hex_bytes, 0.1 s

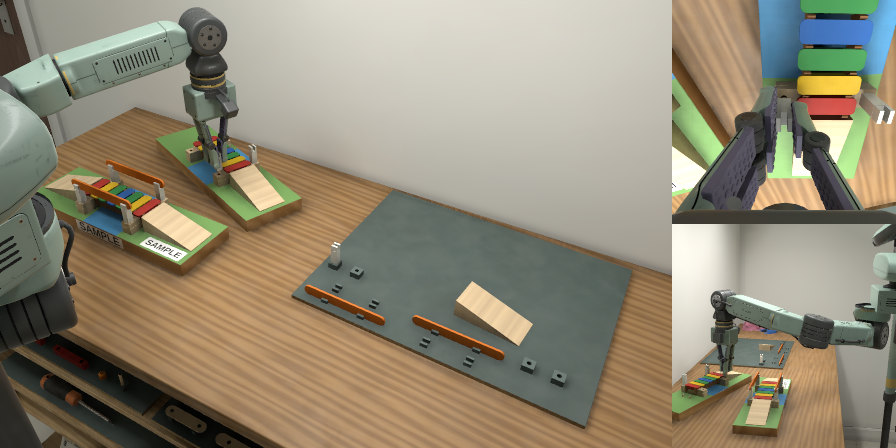R -223 594 1024, 0 100 0, 78 0 62, 11. Base. Camera 693, 1 60 80, 100 -2 0

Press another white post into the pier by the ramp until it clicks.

80180182A800800800FF4800800800
